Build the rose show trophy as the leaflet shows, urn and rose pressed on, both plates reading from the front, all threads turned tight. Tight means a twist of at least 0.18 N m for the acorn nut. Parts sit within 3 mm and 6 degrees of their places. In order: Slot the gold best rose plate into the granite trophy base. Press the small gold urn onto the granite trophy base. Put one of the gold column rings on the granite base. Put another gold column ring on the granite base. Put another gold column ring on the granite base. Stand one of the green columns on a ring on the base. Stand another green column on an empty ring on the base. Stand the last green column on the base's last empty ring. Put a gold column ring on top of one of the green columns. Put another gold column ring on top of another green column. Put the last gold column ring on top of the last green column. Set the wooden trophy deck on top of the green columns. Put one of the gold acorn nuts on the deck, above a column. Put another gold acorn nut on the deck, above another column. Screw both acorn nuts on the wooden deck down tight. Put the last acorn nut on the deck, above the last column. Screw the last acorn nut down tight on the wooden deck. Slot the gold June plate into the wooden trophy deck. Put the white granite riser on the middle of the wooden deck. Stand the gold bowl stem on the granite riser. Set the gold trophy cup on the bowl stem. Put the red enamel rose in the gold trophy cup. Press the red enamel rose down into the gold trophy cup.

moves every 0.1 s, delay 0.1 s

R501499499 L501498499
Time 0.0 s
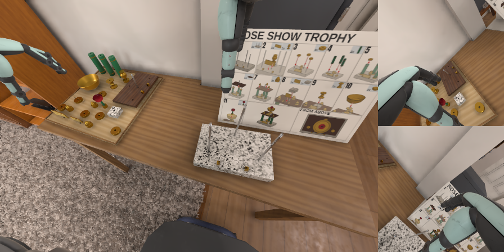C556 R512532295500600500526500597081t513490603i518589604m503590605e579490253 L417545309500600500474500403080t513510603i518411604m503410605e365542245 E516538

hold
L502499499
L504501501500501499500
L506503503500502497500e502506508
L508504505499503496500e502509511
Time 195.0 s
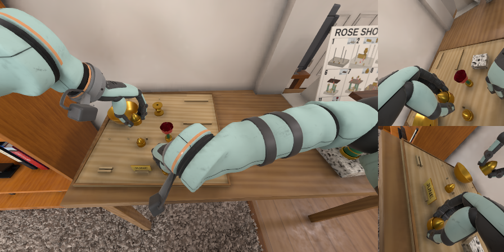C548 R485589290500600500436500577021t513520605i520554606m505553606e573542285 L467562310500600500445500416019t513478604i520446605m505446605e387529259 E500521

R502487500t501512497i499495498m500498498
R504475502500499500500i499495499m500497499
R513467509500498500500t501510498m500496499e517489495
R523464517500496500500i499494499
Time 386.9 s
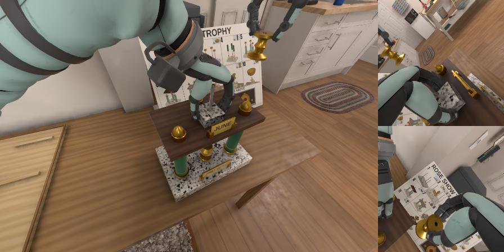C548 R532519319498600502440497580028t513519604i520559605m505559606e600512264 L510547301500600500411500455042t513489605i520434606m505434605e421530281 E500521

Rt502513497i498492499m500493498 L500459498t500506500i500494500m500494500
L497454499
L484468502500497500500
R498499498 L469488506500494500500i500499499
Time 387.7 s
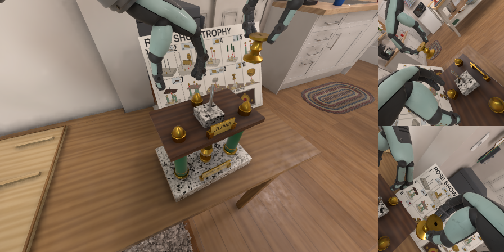C548 R528519316498600502440497580028t514518604i519559606m505559606e599511264 L493533304501600500416501445055t513495605i520427605m505427605e410523275 E500521

R465496470 L458527508501492500500
R466497472 L459529508500492500500
R475503479 L467535506499493500500
R486508487 L476540505500495501500
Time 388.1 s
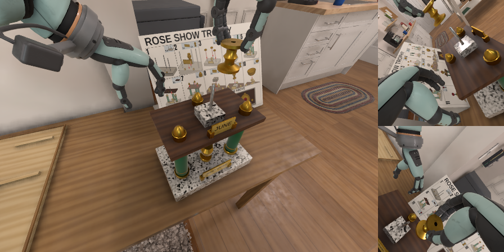C548 R514518304500600502440499580028t514518604i519559606m505559606e593505265 L475546308502600501424502435055t513495605i520427605m505427605e394531267 E500521

R495506494 L487536503500497501500
L495528500
Rt500514497i499492498 L499514499
hold
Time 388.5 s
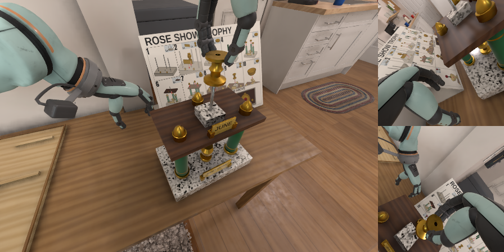C548 R510521301499600501440499580028t514518604i519559606m505559606e591505266 L468562310501600501427502431055t513495605i520427605m505427605e387539262 E500521

hold
hold
L501499499
hold
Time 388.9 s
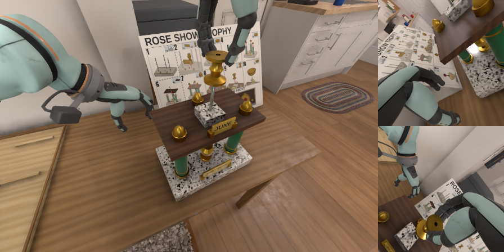C548 R510521301499600501440499580028t513518605i519559606m505559606e591505266 L467563310501600501427501431055t513495605i520427605m505427605e386540262 E500521

hold
R501499498 L500498499
hold
R501498499
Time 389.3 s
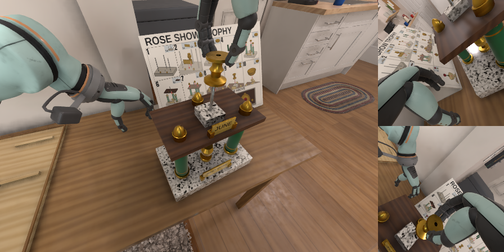C548 R510521301499600501440499580028t513518605i519559606m505559606e591505266 L468563310501600501427501431055t513495605i520427605m505427605e386540262 E500521

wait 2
R500499499
R500501498501500500500
R500502498
R500502499
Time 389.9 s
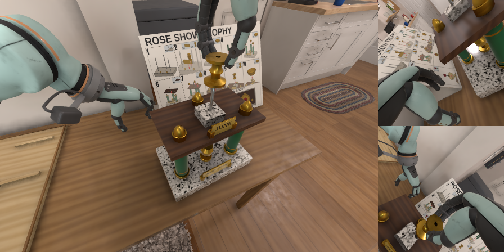C548 R510521301499600502440498580028t513518605i519559606m505559606e592505266 L468563310501600501427501431055t513495605i520427605m505427605e386540262 E500521

R501503499
R501504499t499514497m500494497
R500503499
R500502499
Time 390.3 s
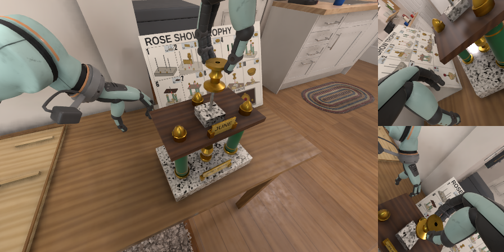C548 R510524301499600502440498580028t512518605i519559606m505559605e592506266 L468563310501600501427501431055t513495605i520427605m505427605e386540262 E500521

R500501499
R501500499
hold
Rt502514497
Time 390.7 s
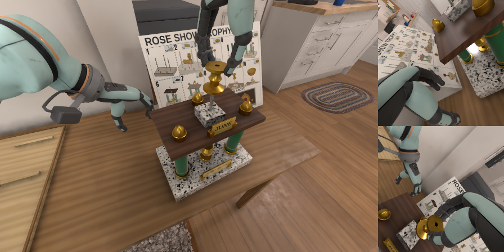C548 R510525301499600502440498580028t512518604i519559606m505559605e592507266 L468563310501600501427501431055t513495605i520427605m505427605e386540262 E500521

hold
R500503498
R500511498501500499500
R500516498
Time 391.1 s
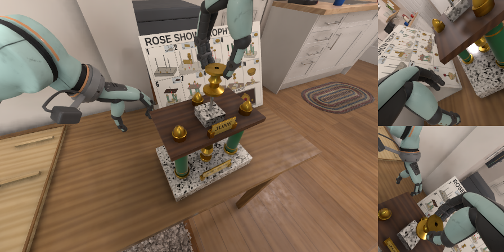C548 R510526301499600502440498580028t512518605i519559606m505559605e593507266 L468563310501600501427501431055t513495605i520427605m505427605e386540262 E500521

R500518498501500499500
R500517498
R500513499
R500507499
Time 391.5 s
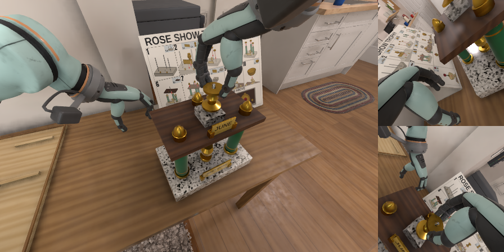C548 R510534300501600503440498580028t512518605i519559606m505559605e594510267 L468563310501600501427501431055t513495605i520427605m505427605e386540262 E500521

hold
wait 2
Rt501507499i500496499m500497499
Rt500501500i500499500m500499500
Rt500499500i500501500m500501500
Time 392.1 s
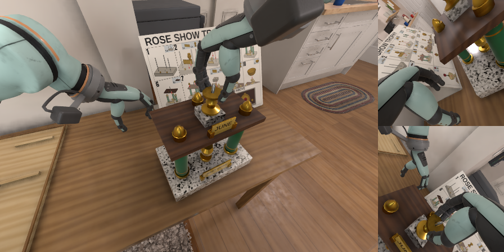C548 R510536300501600503440498580028t512518605i520559606m505559605e594511268 L468563310501600501427501431055t513495605i520427605m505427605e386540262 E500521

R501496499t500499500i500502500m500502500
R501487499t500498500i500503500m500502500
R503478498t500498500i500503500m500503500
R514477498500501500500t500492500i500509500m500508500
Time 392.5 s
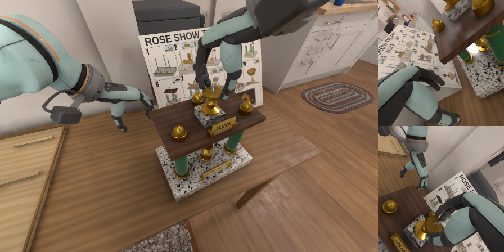C548 R510534301501600503440498580032t512516605i520561606m505561605e594510267 L468563310501600501427501431055t513495605i520427605m505427605e386540262 E500521

R528481498500502500500t500494500i500507500
R539489498499503500500
R543495498499503500500
R537497498499502500500
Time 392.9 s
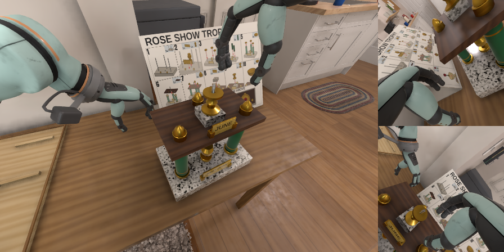C548 R521526300501600503442498582046t512510605i520568606m506568605e601509261 L468563310501600501427502431055t513495605i520427605m505427605e387540262 E500521

R527498499499502500500t501500500
R513498499
R503499499
R500499499
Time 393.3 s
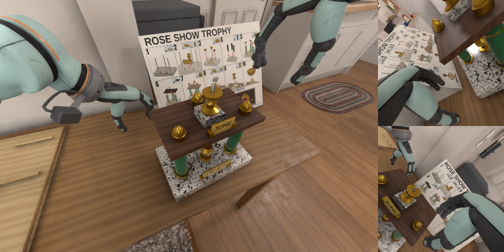C548 R533526300500600502445498583047t513510605i520569606m506569605e609512255 L467563310501600501427501431055t513495605i520427605m505427605e386540262 E500521

hold
Li500499500
Lt500504500i500494499m500497500
Lt500516498i499481496m500487498
Lt499527492i498471490m499474493
Lt499529487i498471486m498468487
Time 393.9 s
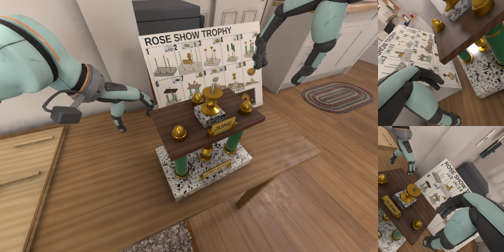C548 R533526300500600502445499583047t513510605i520569606m506569605e609512255 L468563310501600501427501431065t513500605i520420604m505423605e386540262 E500521

Lt498522487i498480488m498478489
Lt501511491m499486491
Lt501505495m500494496
hold
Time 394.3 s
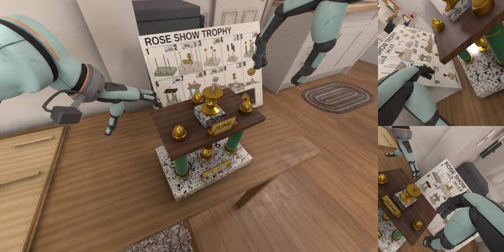C548 R533526300500600502445499583047t513510605i520569606m506569605e609512255 L468563310501600501427501431080t511530591i518391590m503393593e386540262 E500521

hold
B500506507
B500517521
B500530535
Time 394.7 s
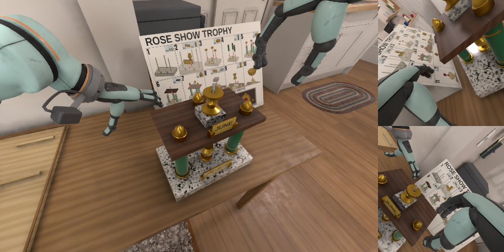C548 R533526300500600502445499583047t513510605i520569606m506569605e608512255 L467563310500600501427501431080t512531589i518390590m504390591e385540262 E500521

B499541547
B498549557
B498555565
B497558569
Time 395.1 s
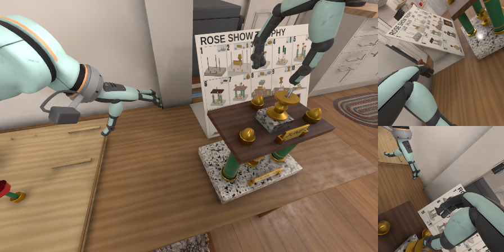C548 R532526300500600501445499583047t513510605i520569606m506569605e608512255 L467564310501600501427501431080t512531589i518390590m504389591e386540261 E500521

B497559570
B497558569
B497554563
B498547555
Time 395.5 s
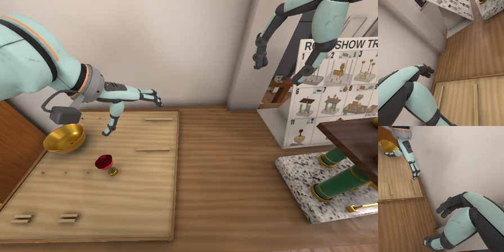C548 R533526300501600502445499583047t513510605i520569606m506569605e609512255 L468563310501600501427501431080t512531589i518390590m504389591e387540262 E500521

B499537544
B500526531
B500514517
hold
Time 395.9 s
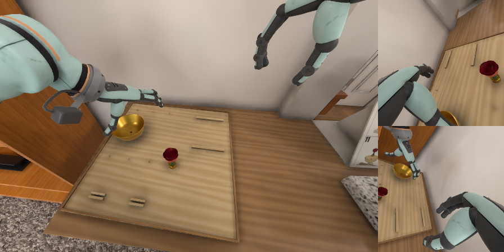C548 R533526300501600502445499583047t513510605i520569606m506569605e611512255 L468564310501600501427502431080t512531589i518390590m504389591e388540262 E500521

hold
hold
hold
hold
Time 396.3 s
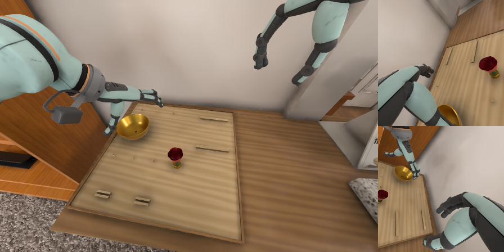C548 R533526300500600502445499583047t513510605i520569606m506569605e609512255 L467563310501600501427501431080t512531589i518390590m504389591e386540262 E500521

hold
hold
Rt500497500i500503500m500503500 L496503505500496500500t500498502i500503502m500503502
Rt500496500i500504500m500504500 L490508512500492500500t500497502i500501501m500501500
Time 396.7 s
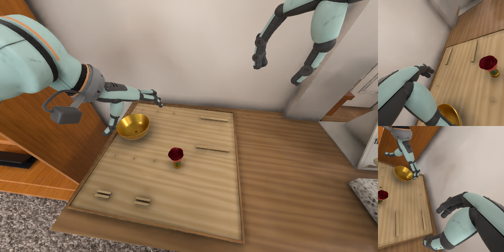C548 R533526300500600502445499583047t513510605i520569606m506569605e609512255 L467563310501600501427501431080t512531589i518390590m504389591e386540262 E500521

L485512518501490500500t500495503i500503502m500502501
L481515522501487500500t500497503i500503503m500503503
L480515523501486500500t500498501i500502501m500501501
L482515522501487500500t500501499i500501501m500501501
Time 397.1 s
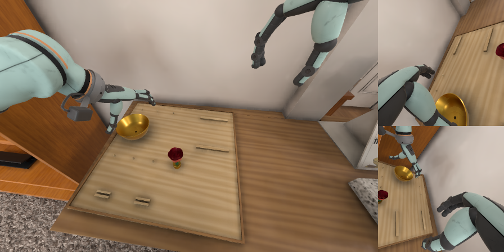C548 R533526300500600502445499583054t513506605i520572606m506572605e609512255 L461569318501600501439502421080t513527592i518393592m504392593e385542261 E500521

L488516515501490500500t500500499i500502501m500501500
L493516508500494500500t500495503i500505503m500503501
L498509502t500500501i500499500m500499500
Lt500497502i500502501m500501501
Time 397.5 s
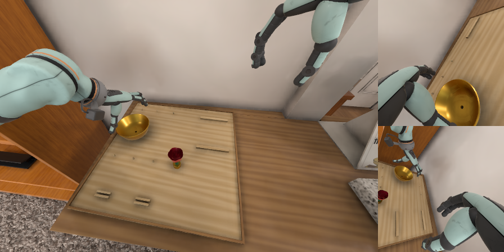C548 R533526300500600502445499583054t513506605i520572606m506573605e609512255 L455577325501600502452502413080t513526593i517396594m504394594e384546260 E500521

L500498499501500500500t500502499i500499499m500500501
Lt500499501i500502502
Lt500494504i500505503m500503501
Lt500501499i500499499m500500501
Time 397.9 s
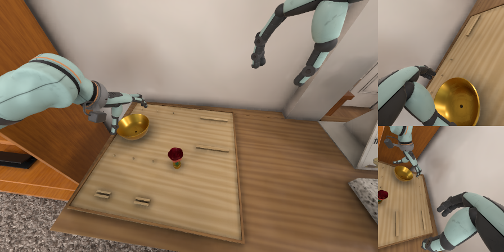C548 R533526300500600502445499583054t513506605i520572606m506573605e609512255 L455578325501600502452502412080t513525594i517396594m504394595e384546260 E500521

R499499499 Lt500503498i500497498
Lm500499500
R499498499
hold
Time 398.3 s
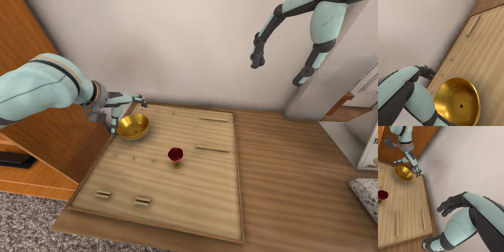C548 R533526300500600502445499583054t513506605i520572606m506573605e609512255 L455578325501600502452502412080t513526594i518395594m504394595e384546260 E500521

hold
L500505499
L500513499
L500516499
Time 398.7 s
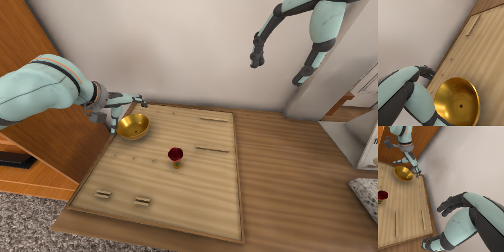C548 R532526300500600502445499583054t513506605i520572606m506573605e609512255 L455579325501600502452502412080t513527593i517395594m504395595e384547260 E500521

L500514499
L500508498
hold
hold
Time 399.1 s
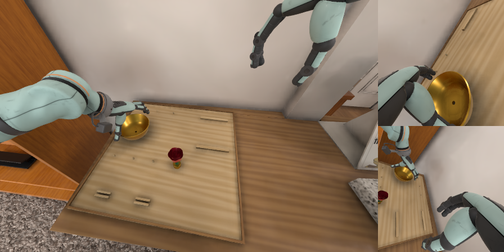C548 R532526300500600502445499583054t513506605i520572606m506573605e609512255 L455585325501600502452503412080t513527593i517395594m504395595e384550260 E500521

hold
hold
hold
L500498500
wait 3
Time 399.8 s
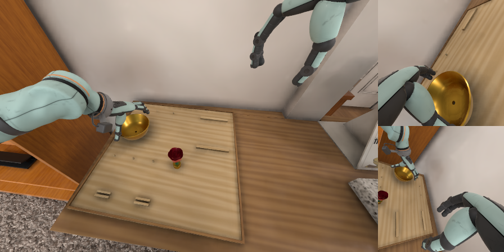C548 R532526300500600502445499583054t513506605i520572606m506573605e609512255 L455585326501600502452502412080t513527593i517395594m504395595e384550260 E500521

Lt500496503i500505504m500505504
hold
Lt500496503i500505504m500505504
Li500506504m500506504
Lt500498501i500506504m500506503
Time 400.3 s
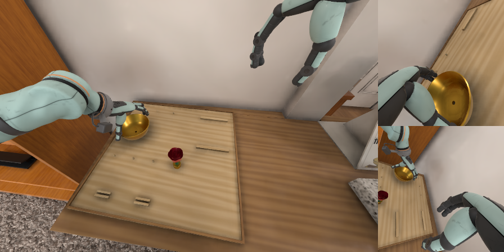C548 R532526300500600502445499583054t513506605i520572606m506573605e609512255 L455585326501600502452502412080t512523596i517400598m504400599e384550260 E500521

Lt500498501i500507504m500506503
Lt500497502i500507504m500506503
Lt500496502i500501500
Lt500499501m500505502
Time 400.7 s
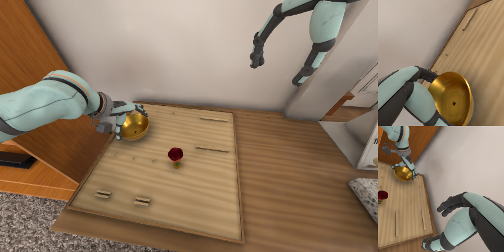C548 R532526300500600502445499583054t513506605i520572606m506573605e609512255 L455585326501600502452503412080t512520598i517405601m504407604e384550260 E500521

Lt500502499m500505501
Lt500502499i500502501m500499500
Lt500493503i500506503m500501500
Lt500486505i500509503m500502500
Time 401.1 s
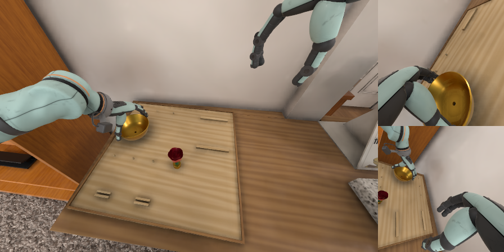C548 R532526300500600502445499583054t513506605i520572606m506573605e609512255 L455585326501600502452502412080t513521598i517405601m504409604e384550260 E500521

Lt500482506i500511504m500506501
R495504498 L501492499
R486513497 L503479498500501500500t500486504i500512504
R476522496500501500500 L510467495500502500500
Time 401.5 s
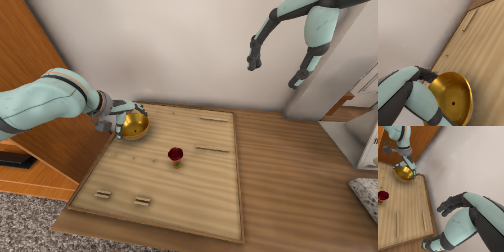C548 R531528300501600502445499583054t513506605i520572606m506573605e609512256 L455583325501600502452502412080t513516600i518405601m504409604e384549260 E500521

R468530495 L521459490500504500500t500488503m500507501
R464535495500501501500 L526460488500505500500
R463537494499501501500 L524467489500504500500
R463537494499501500500 L515478493500503500500
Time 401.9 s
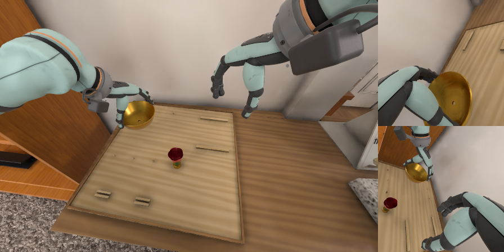C548 R516542298501600501446499584054t513506605i520573606m506573605e602514263 L464567322501600502447502415080t514516601i518405601m504409604e388542264 E500521

R462536495500501500500 L506490496
R462536495500502501500 L501496498t498489503
R462536494
R468533495
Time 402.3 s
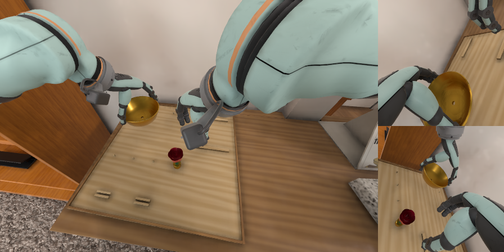C548 R499559296501600500448501585054t513506605i520573606m506573605e588517274 L467563320501600502445502416080t513516600i518405601m504409604e391540266 E500521

R479529496
R490520497
R497508499
hold
